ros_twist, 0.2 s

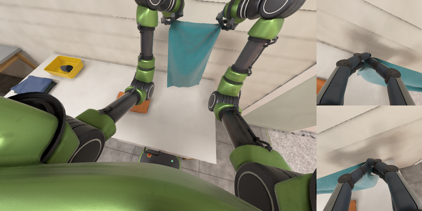R 711 -154 1367, 76 3 -65, -14 -97 -20, 0, tips 0 -4 146, 12 2 147, -12 11 146. L 704 80 1367, 76 2 -65, 19 -96 20, 0, tips 0 3 145, 12 -9 148, -12 -18 145. Base. Camera 84 11 1611, 47 11 -87, 22 -97 0

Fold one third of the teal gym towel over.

right_twist: {linear: {x: 0.026, y: 0.005, z: -0.013}, angular: {x: 0.00, y: 0.02, z: 0.00}}
right_gripper: {position: 0.000}
right_thumb: {thumb_x: 0.000, thumb_y: 0.000, thumb_z: 0.000}
right_index: {index_x: 0.000, index_y: 0.000, index_z: 0.000}
right_middle: {middle_x: 0.000, middle_y: 0.000, middle_z: 0.000}
left_twist: {linear: {x: 0.026, y: 0.005, z: -0.014}, angular: {x: 0.00, y: 0.02, z: 0.00}}
left_gripper: {position: 0.000}
left_thumb: {thumb_x: 0.000, thumb_y: 0.000, thumb_z: 0.000}
left_index: {index_x: 0.000, index_y: 0.000, index_z: 0.000}
left_middle: {middle_x: 0.000, middle_y: 0.000, middle_z: 0.000}
cmd_vel: {linear: {x: -0.004, y: -0.004}, angular: {z: 0.00}}
